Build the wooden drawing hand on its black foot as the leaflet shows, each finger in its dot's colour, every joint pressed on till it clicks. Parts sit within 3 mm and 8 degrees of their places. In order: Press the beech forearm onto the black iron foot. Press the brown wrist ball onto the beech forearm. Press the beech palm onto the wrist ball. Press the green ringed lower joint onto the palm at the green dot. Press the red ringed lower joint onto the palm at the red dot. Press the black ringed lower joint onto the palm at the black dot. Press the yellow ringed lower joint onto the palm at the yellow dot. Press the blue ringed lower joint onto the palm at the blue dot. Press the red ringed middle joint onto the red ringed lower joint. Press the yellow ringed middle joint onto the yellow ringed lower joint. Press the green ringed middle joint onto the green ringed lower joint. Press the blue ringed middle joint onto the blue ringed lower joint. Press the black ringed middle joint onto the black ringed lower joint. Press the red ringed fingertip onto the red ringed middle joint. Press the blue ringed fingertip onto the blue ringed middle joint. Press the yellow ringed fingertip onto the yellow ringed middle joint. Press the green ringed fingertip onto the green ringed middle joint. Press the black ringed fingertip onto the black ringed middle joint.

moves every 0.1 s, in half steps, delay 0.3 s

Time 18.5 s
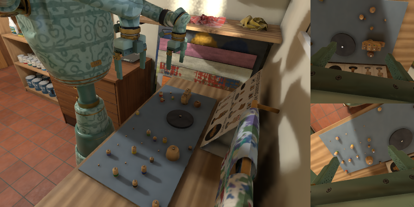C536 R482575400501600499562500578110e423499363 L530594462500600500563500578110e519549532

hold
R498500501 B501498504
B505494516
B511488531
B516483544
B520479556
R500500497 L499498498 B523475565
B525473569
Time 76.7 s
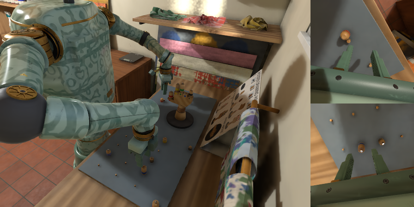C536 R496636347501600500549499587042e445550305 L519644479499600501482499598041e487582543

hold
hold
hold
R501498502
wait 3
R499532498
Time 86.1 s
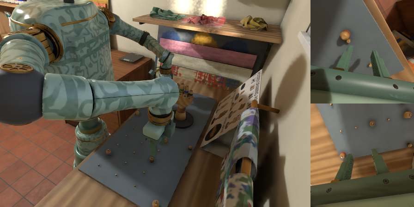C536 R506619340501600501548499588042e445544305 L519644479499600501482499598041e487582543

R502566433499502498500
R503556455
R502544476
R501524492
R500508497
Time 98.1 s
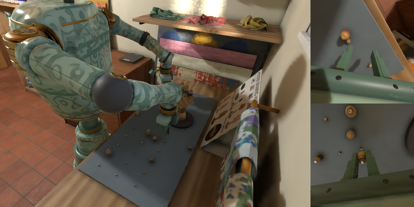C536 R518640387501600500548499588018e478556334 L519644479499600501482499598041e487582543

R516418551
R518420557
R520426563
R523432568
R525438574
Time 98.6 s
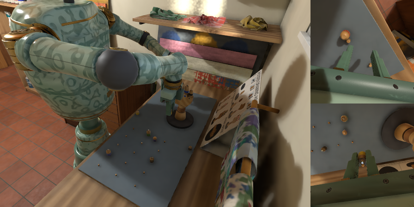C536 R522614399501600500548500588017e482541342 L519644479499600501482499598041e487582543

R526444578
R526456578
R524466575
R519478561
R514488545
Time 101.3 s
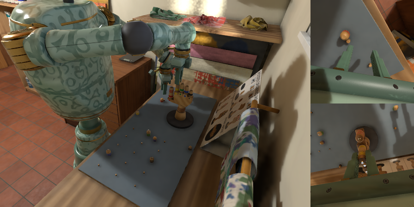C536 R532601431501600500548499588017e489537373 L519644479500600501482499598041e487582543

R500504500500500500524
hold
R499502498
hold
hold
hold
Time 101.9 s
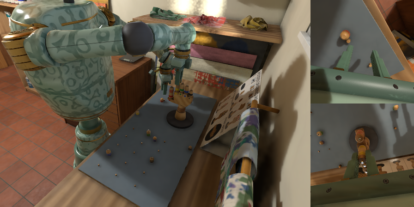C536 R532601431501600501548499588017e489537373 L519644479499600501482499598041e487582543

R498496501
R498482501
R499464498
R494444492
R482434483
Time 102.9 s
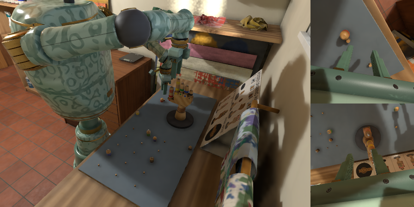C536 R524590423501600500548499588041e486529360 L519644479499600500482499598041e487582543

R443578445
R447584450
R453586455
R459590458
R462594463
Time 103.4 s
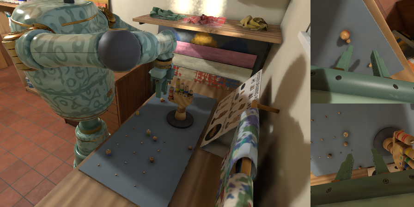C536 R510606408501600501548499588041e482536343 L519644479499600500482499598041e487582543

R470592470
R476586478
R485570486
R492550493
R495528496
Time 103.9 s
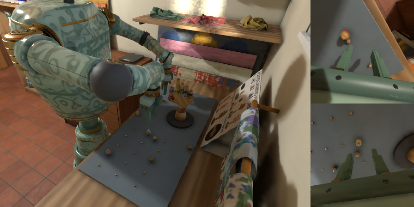C536 R500631398501600501548499588041e478549334 L519644479499600501482499598041e487582543

R499508498499500498500
hold
hold
R498528501500502500500e499526506
R498556501
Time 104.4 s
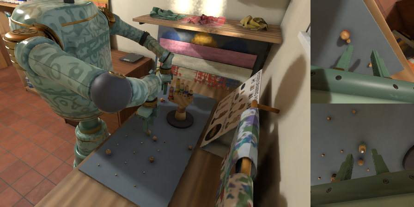C536 R499640396501600500548499588041e477556333 L519644479499600501482499598041e487582543

R498554501
R498536501
R498518501
R500506500
hold
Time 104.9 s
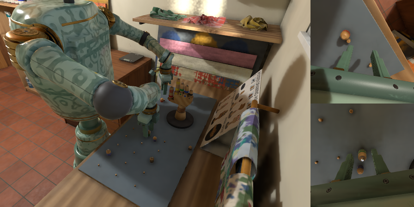C536 R499650397501600500549500587041e477563335 L519644479499600501482499598041e487582543

R499500498500500500460
hold
hold
hold
R500496500
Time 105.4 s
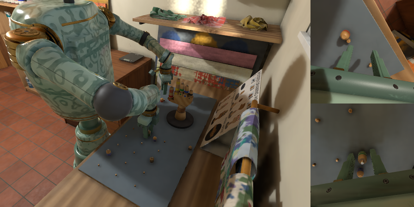C536 R499652396501600500549500587020e477564336 L519644479499600501482499598041e487582543

R500482500
R501466502
R507444502
R515426504
R530414510
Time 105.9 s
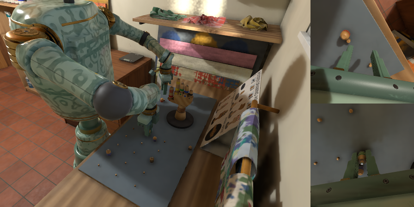C536 R499649396501600500549499587017e477563335 L519644479499600501482499598041e487582543

R541410514
R549414518
R557416522
R560420527
R561424531
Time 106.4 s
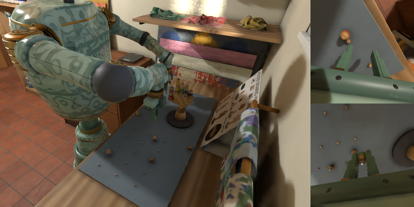C536 R508626399501600500549499587017e480548337 L519644479499600501482499598041e487582543

R562428536
R564430542
R563434547
R559438555
R551448561
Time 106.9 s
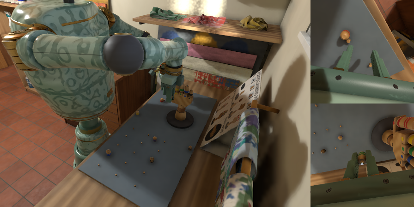C536 R525605409500600500549500587017e485537350 L519644479499600501482499598041e487582543

R539456566
R523470558
R509484546
R501494524
R500498507500498500500
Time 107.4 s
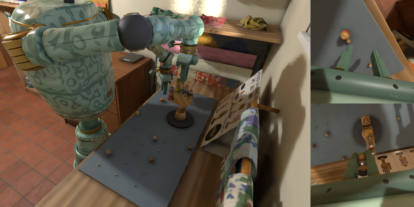C536 R537592425500600500548500587017e488531371 L519644479499600501482499598041e487582543

R500500500
hold
hold
hold
R497516500
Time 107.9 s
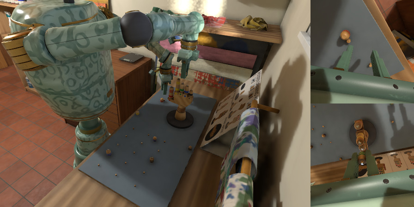C536 R537591428500600500548500588017e488531375 L519644479499600501482499598041e487582543

R497532500
R497530500
R500522500
R499518498
R497516500
R499520498
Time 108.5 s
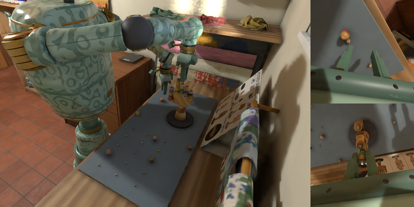C536 R537596428500600500548500588017e489534375 L519644479499600501482499598041e487582543

R500524500500500500500 L500500500
hold
R499516498
hold
hold
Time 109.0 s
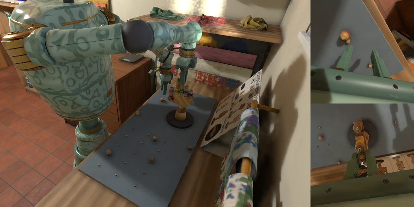C536 R537599428501600500548499588017e489536374 L519644479500600501482499598041e487582543

R499510498
R499504498498500501524
hold
R498500501
hold
R498494501
R500482500
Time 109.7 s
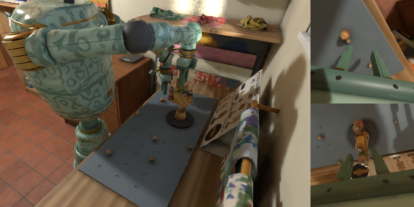C536 R537600428501600500548500588041e489536374 L519645479499600501482499598041e487582543

R500466500
R499442498
R495428496
R472450479501500502500e493476460
R447486460504500505500e492490426
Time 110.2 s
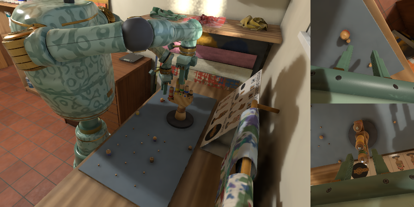C536 R537595428501600500548500588041e488532375 L519644479499600501482499598041e487582543

R435520447504500505500e490508410
R429544446502500506500e488520414
R429558449502500506500
R429560449502500506500
R429560449502502506500
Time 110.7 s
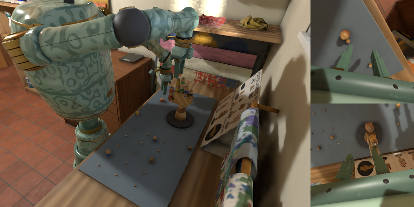C536 R526589419499600502548499588041e485530357 L519644479499600501482499598041e487582543

R430560447502502506500
R427560447503500508500
R427560447
R429558449502500506500
R427556447502500506500
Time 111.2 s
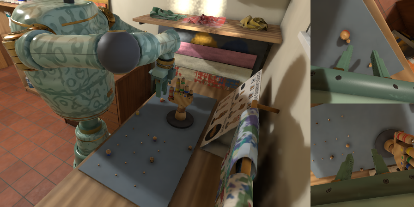C536 R509604407495600503549499587041e481537341 L519644479499600500482499598041e487582543

R427554447502500506500
R427554447502500506500
R429552446504500505500
R426550445504500505500
R425548444501500504500
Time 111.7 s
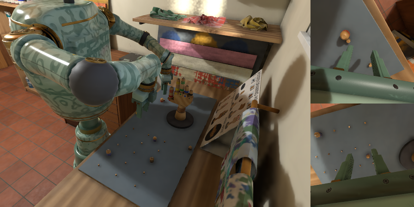C536 R490620392490599506548500588041e470546324 L519644479499600500482499598041e487582543

R426546445501500504500
R427542447501500504500
R433536451501500504500
R447526460501500504500
R461516472
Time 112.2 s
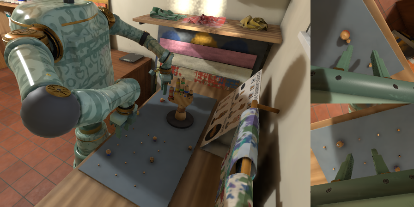C536 R470634377486599509548499588041e454553309 L519644479499600500482499598041e487582543

R479508486
hold
hold
hold
hold
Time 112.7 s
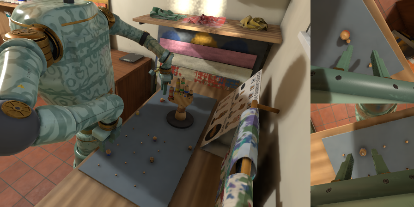C536 R458640368484598510548499588041e440556303 L519644479499600501482499598041e487582543

R502526499
R502552499
R500552500501500502500
R500536500
R500518500
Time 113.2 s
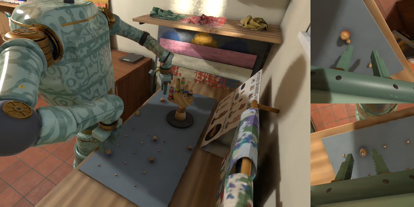C536 R458643367484598509548500588041e441557303 L519644479500600501482499598041e487582543

hold
hold
R500500500500500500460
hold
hold
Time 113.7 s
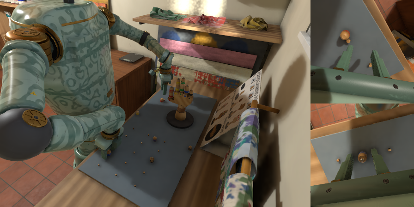C536 R458651367483598510548500588041e443561305 L519644479499600501482499598041e487582543

hold
R497496500
R500484500
R501466502
R511444504
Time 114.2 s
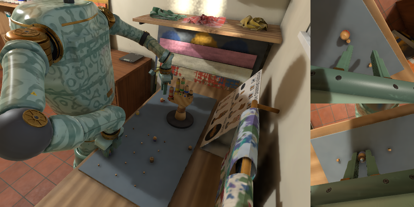C536 R458651367483598510548500588017e443561305 L519644479499600501482499598041e487582543

R523430508
R540422517500500500500
R556422525
R567428529
R572436533
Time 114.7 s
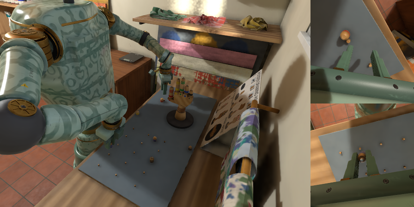C536 R462638369483598510549500587017e442556304 L519644479500600501482499598041e487582543

R576440538
R577444539
R578446541
R578448544
R578452547
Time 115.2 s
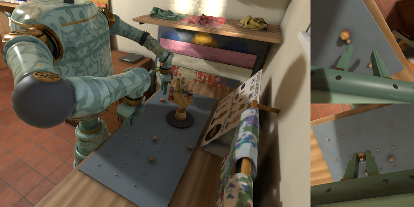C536 R483618379483598510548500588017e458545312 L519644479499600501482499598041e487582543

R578454547
R579456548
R577458549
R577460552
R577460555
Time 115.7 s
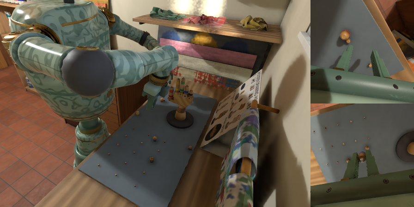C536 R504605391483598510548500588017e473538328 L519644479500600501482499598041e487582543

R575460559
R573464560
R573466563
R569468565
R562472566
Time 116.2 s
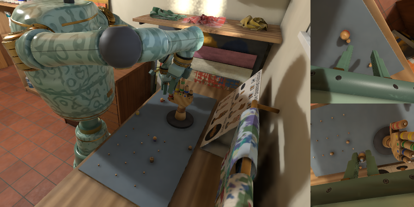C536 R523595405482598510548500588017e482534345 L519644479499600501482499598041e487582543

R557478562
R541494547
R523508530
R508510511
R503506500
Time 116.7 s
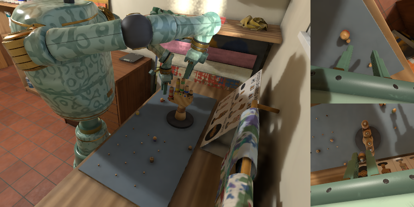C536 R540587423482598510548500588017e488533375 L519644479499600501482499598041e487582543

hold
hold
R498512501
R498526501
R499532498
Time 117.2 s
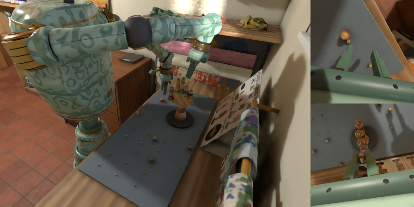C536 R542589426483598510548499588017e488536384 L519644479499600501482499598041e487582543

R499530498
R500526500
R498520501
R497518500
R499516498
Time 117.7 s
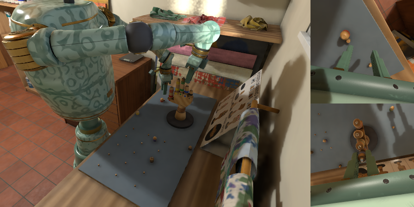C536 R542596426483598510548500588017e489539383 L519644479499600501482499598041e487582543

R499520498
R500524500
hold
hold
R498510501
